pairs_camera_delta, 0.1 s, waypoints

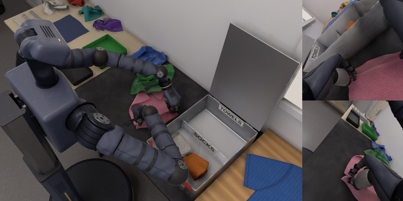R -64 109 1452, 1 61 79, -47 -70 55, 1, tips 15 32 125, 21 48 125, 8 49 126, -12 47 122, -28 49 110. L 102 52 1505, 1 61 79, -61 -62 49, 0, tips 11 -39 125, 19 -52 126, 4 -56 126, -13 -47 122, -27 -49 109. Base. Camera 2062, -1 -61 -79

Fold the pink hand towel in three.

R: position x=-1 y=-14 z=-15 rotation rx=-0.2 ry=-0.4 rz=-0.1 grip=-1 thumb thumb_x=+3 thumb_y=+33 thumb_z=-14 index index_x=-3 index_y=-17 index_z=-8 middle middle_x=-3 middle_y=-10 middle_z=-6 ring ring_x=+0 ring_y=+0 ring_z=+0 little little_x=+0 little_y=+1 little_z=+0 | L: position x=-5 y=-30 z=-13 rotation rx=+0.0 ry=-2.1 rz=-2.8 thumb thumb_x=+7 thumb_y=-33 thumb_z=-16 index index_x=+0 index_y=+17 index_z=-7 middle middle_x=+1 middle_y=+11 middle_z=-5 ring ring_x=+0 ring_y=-1 ring_z=+0 little little_x=+0 little_y=+0 little_z=+0 | base forward=+0 left=+0 turn_left=+0.0
